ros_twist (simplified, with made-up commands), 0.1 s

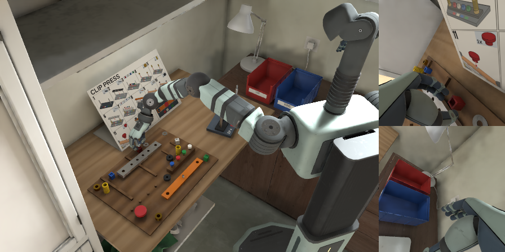R 428 -349 318, 0 0 -100, 100 0 0, 81, tips 13 -10 103, 18 89 104, 3 90 105, -11 90 102. L 435 582 49, -10 -6 -99, 50 -87 0, 27, tips 13 -19 104, 20 -59 105, 5 -59 105, -8 -34 56. Base. Camera -575 667 1091, 69 -21 -69, -30 -95 0

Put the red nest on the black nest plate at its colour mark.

right_twist: {linear: {x: 0.000, y: 0.000, z: 0.000}, angular: {x: 0.00, y: 0.00, z: 0.00}}
right_gripper: {position: 0.081}
right_thumb: {thumb_x: 0.000, thumb_y: 0.000, thumb_z: 0.000}
right_index: {index_x: 0.000, index_y: 0.000, index_z: 0.000}
right_middle: {middle_x: 0.000, middle_y: 0.000, middle_z: 0.000}
right_ring: {ring_x: 0.000, ring_y: 0.000, ring_z: 0.000}
left_twist: {linear: {x: -0.003, y: 0.003, z: -0.025}, angular: {x: 0.00, y: 0.01, z: 0.06}}
left_gripper: {position: 0.027}
left_thumb: {thumb_x: 0.000, thumb_y: 0.000, thumb_z: 0.000}
left_index: {index_x: 0.000, index_y: 0.000, index_z: 0.000}
left_middle: {middle_x: 0.000, middle_y: 0.000, middle_z: 0.000}
left_ring: {ring_x: 0.000, ring_y: 0.000, ring_z: 0.000}
cmd_vel: {linear: {x: 0.000, y: 0.000}, angular: {z: 0.00}}
